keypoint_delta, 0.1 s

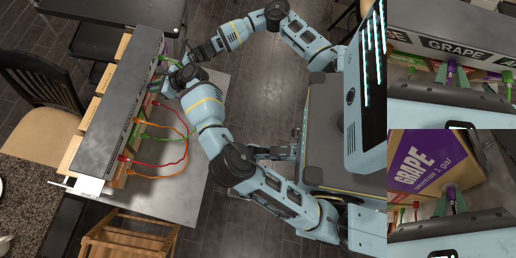R -39 863 603, -81 56 -18, 16 50 85, 20. L -97 702 411, -73 67 17, 24 1 97, 20. Base. Camera 1717, 8 94 33, 100 -9 0

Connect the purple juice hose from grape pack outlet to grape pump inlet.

R488501501502508518496488484 L487502502494497484503498523 B500500500
